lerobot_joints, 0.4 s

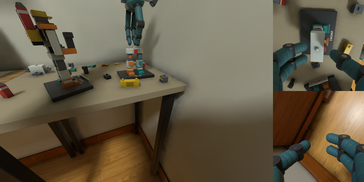R joints 41 -11 147 44 86 23 88, -127 -243 275, -62 -1 -78, 52 74 -42, 25, tips 0 -22 145, 12 21 147, -12 21 147. L joints 131 34 -88 69 -72 87 -101, 567 -15 915, 0 0 -100, -95 -30 0, 37, tips 0 27 146, 12 -26 147, -12 -26 147. Torso joints 370. Base. Head -3 29. Camera 184 -4 917, 87 -4 -49, -4 -100 0
{"right_j1.pos": 41.4, "right_j2.pos": -11.5, "right_j3.pos": 146.5, "right_j4.pos": 43.9, "right_j5.pos": 86.4, "right_j6.pos": 23.4, "right_j7.pos": 87.8, "right_grip.pos": 20, "right_thumb_x.pos": 0.0, "right_thumb_y.pos": -22.0, "right_thumb_z.pos": 145.5, "right_index_x.pos": 11.5, "right_index_y.pos": 20.5, "right_index_z.pos": 146.6, "right_middle_x.pos": -11.5, "right_middle_y.pos": 20.5, "right_middle_z.pos": 146.6, "left_j1.pos": 130.6, "left_j2.pos": 34.1, "left_j3.pos": -87.8, "left_j4.pos": 69.3, "left_j5.pos": -72.3, "left_j6.pos": 87.1, "left_j7.pos": -100.6, "left_grip.pos": 29, "left_thumb_x.pos": 0.0, "left_thumb_y.pos": 27.4, "left_thumb_z.pos": 145.7, "left_index_x.pos": 11.5, "left_index_y.pos": -26.4, "left_index_z.pos": 146.7, "left_middle_x.pos": -11.5, "left_middle_y.pos": -26.3, "left_middle_z.pos": 146.7, "t1.pos": 369.8, "forward.pos": 0.0, "left.pos": 0.0, "turn_left.pos": 0.0, "pan.pos": -2.5, "tilt.pos": 29.4}

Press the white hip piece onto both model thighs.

{"right_j1.pos": 41.4, "right_j2.pos": -11.5, "right_j3.pos": 146.5, "right_j4.pos": 43.8, "right_j5.pos": 86.4, "right_j6.pos": 23.4, "right_j7.pos": 87.8, "right_grip.pos": 20, "right_thumb_x.pos": 0.0, "right_thumb_y.pos": -21.4, "right_thumb_z.pos": 145.9, "right_index_x.pos": 11.5, "right_index_y.pos": 20.6, "right_index_z.pos": 147.0, "right_middle_x.pos": -11.5, "right_middle_y.pos": 20.6, "right_middle_z.pos": 147.0, "left_j1.pos": 128.7, "left_j2.pos": 33.8, "left_j3.pos": -88.4, "left_j4.pos": 70.2, "left_j5.pos": -73.6, "left_j6.pos": 85.2, "left_j7.pos": -100.0, "left_grip.pos": 29, "left_thumb_x.pos": 0.0, "left_thumb_y.pos": 27.8, "left_thumb_z.pos": 145.6, "left_index_x.pos": 11.5, "left_index_y.pos": -25.7, "left_index_z.pos": 146.7, "left_middle_x.pos": -11.5, "left_middle_y.pos": -26.4, "left_middle_z.pos": 146.7, "t1.pos": 369.8, "forward.pos": -0.1, "left.pos": 0.1, "turn_left.pos": 0.0, "pan.pos": -2.5, "tilt.pos": 29.4}
